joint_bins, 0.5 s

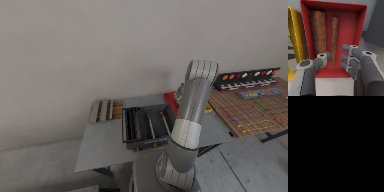R joints 28 40 -7 88 -9 64 -149, 574 -320 94, 0 5 -100, -6 100 5, 29, tips 0 -27 175, 30 25 178, 0 25 178, -30 25 178. Torso joints 742. Base. Camera 19 142 789, 68 -12 -72, -18 -98 0

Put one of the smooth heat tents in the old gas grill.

102 97 130 147 118 141 155 98 128 116 128 128 141 128 128 141 128 128 141 128 128 128 128 128
